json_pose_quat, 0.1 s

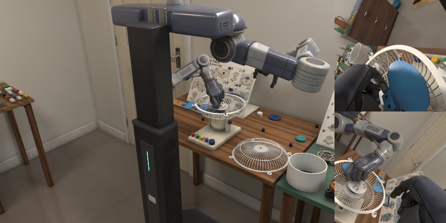R 363 -220 314, 1 29 -96, 3 95 30, 51, tips 15 2 124, 15 92 126, 6 43 74, -10 40 66, -22 39 60. L 284 -15 154, 20 -12 -97, 57 82 2, 18, tips 18 -24 106, 17 -69 107, 7 -45 63, -10 -43 56, -22 -42 51. Base. Camera -843 -822 811, 63 64 -44, 69 -72 -6
{"right": {"position": [0.363, -0.220, 0.314], "rotation": [0.004, 0.017, 0.989, 0.149], "gripper": 0.051, "thumb": [0.015, 0.002, 0.124], "index": [0.015, 0.092, 0.126], "middle": [0.006, 0.043, 0.074], "ring": [-0.010, 0.040, 0.066], "little": [-0.022, 0.039, 0.060]}, "left": {"position": [0.284, -0.015, 0.154], "rotation": [0.112, 0.295, 0.949, -0.027], "gripper": 0.018, "thumb": [0.018, -0.024, 0.106], "index": [0.017, -0.069, 0.107], "middle": [0.007, -0.045, 0.063], "ring": [-0.010, -0.043, 0.056], "little": [-0.022, -0.042, 0.051]}, "base": [0.000, 0.000, 0.000]}

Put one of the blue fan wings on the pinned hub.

{"right": {"position": [0.362, -0.220, 0.314], "gripper": 0.052, "thumb": [0.015, 0.001, 0.125], "index": [0.015, 0.093, 0.126], "ring": [-0.010, 0.041, 0.067], "little": [-0.021, 0.039, 0.060]}, "left": {"rotation": [0.113, 0.295, 0.949, -0.027], "gripper": 0.003, "thumb": [0.017, -0.028, 0.105], "index": [0.018, -0.063, 0.105], "little": [-0.021, -0.041, 0.051]}}
